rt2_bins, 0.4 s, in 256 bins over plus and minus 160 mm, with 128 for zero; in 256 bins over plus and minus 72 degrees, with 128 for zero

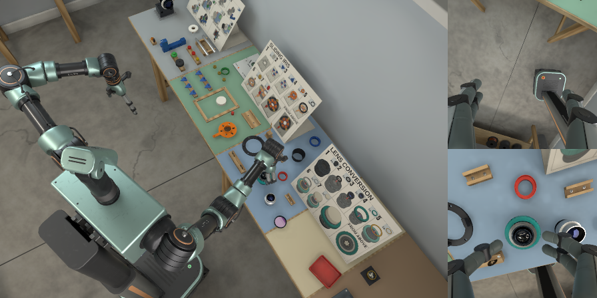R 617 -215 80, 0 0 -100, -54 -84 0, 60, tips 0 -39 138, 12 38 139, -12 38 139. L 395 424 274, 0 0 -100, 0 -100 0, 126, tips 0 75 145, 12 -74 147, -12 -74 147. Base. Camera -11 -474 1535, 36 29 -88, 65 -76 1

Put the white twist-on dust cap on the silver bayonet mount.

0 129 130 131 129 123 127 139 128 129 127 128 126 127 128 126 126 128 128 128 128 128 128 0 128 128 128 128 128 128 128 128 128 128 128 128
